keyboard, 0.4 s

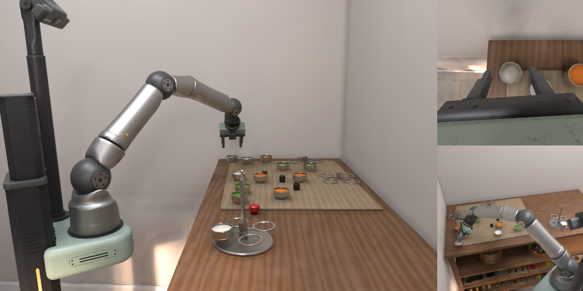R 53 312 1594, -1 82 58, 100 0 1, 68. Base. Camera 406, -1 19 98, 100 3 0

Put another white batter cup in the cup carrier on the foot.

> a1 f20 w9 q1
